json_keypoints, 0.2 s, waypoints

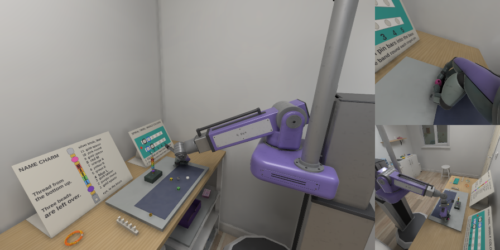R 608 42 815, 43 0 -90, -1 -100 0, 1, tips 18 32 103, 18 61 104, 7 35 82, -8 30 74, -18 32 66. Camera 37 866 1398, 49 -82 -30, -86 -51 0
{"arm": {"points": [556.1, 42.1, 923.9, 607.6, 52.2, 815.5, 607.4, 31.3, 815.5], "thumb": [17.6, 32.1, 103.3], "index": [18.5, 61.1, 104.2], "middle": [6.6, 34.7, 82.4], "ring": [-8.1, 30.4, 74.0], "little": [-17.5, 31.6, 66.3]}}

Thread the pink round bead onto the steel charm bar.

{"arm": {"points": [556.1, 42.1, 923.9, 607.6, 52.0, 815.5, 607.5, 31.5, 815.5], "thumb": [17.5, 32.8, 102.8], "index": [18.6, 59.3, 103.4], "middle": [6.5, 34.9, 82.4], "ring": [-8.2, 30.5, 73.1], "little": [-17.2, 31.2, 67.1]}}
